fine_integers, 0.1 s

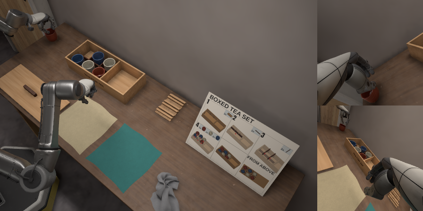R 600 -370 223, 0 0 -100, 82 58 0, 21, tips 16 32 134, 25 69 135, 7 69 135, -11 43 71. L 737 270 134, 21 4 -98, -95 -21 -21, 20, tips 16 -32 134, 26 -69 136, 7 -69 135, -11 -44 71. Base. Camera 342 -1182 1300, 36 43 -83, 75 -66 -2
59965,-36971,22258,-14460,-27851,25,2058,1556,3226,13394,2549,6928,13535,717,6879,13480,-1060,4330,7121,73722,26993,13376,-23103,18649,-2069,2042,1556,-3248,13434,2603,-6898,13557,739,-6922,13513,-1073,-4382,7127,0,0,0

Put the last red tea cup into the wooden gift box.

59963,-36969,22246,-14461,-27854,27,2055,1565,3181,13398,2546,6911,13530,720,6884,13482,-1059,4329,7131,72848,30101,13195,-23781,17702,-1951,2049,1540,-3248,13429,2601,-6901,13555,737,-6925,13510,-1071,-4381,7136,3,-1,0
